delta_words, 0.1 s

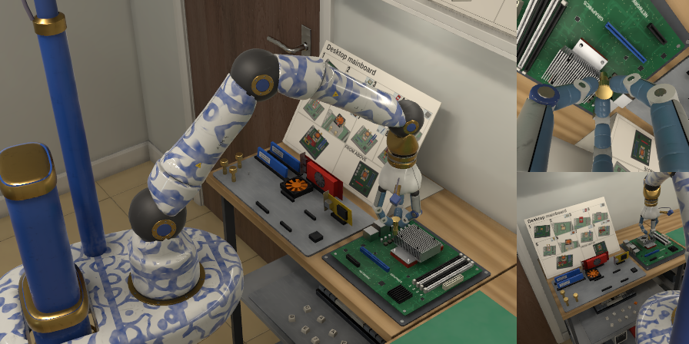R 257 1093 1368, 0 100 0, -71 0 70, 15, tips 0 -14 146, 14 8 146, -13 7 146. Base. Camera 1212, -2 57 82, 100 4 0

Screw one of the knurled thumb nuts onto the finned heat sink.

R right 1 down 21 tipaway 0 close 15t500508496i490494494m510494494
